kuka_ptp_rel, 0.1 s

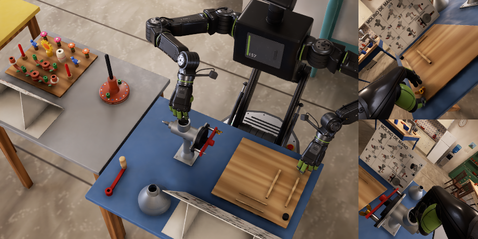R joints 105 39 -83 96 -104 78 -128, 551 -123 1069, 0 6 -100, 99 15 1, 0, tips 21 44 80, 17 48 125, 6 44 74, -10 40 67, -22 38 60. L joints 85 90 -106 129 50 -45 47, 385 334 829, 0 -1 -100, -99 15 0, 33, tips 15 -23 124, 24 -71 125, 6 -71 125, -10 -40 66, -22 -39 59. Torso joints 357. Base. Camera 1481 428 2475, -51 -32 -80, -49 87 -3

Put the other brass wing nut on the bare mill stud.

R: GRIP(0.4)
L: PTP_REL {A1 -0.40, A2 -0.17, A3 -0.23, A4 -0.22, A5 -0.67, A6 0.43, A7 0.43}
L: GRIP(33.1)
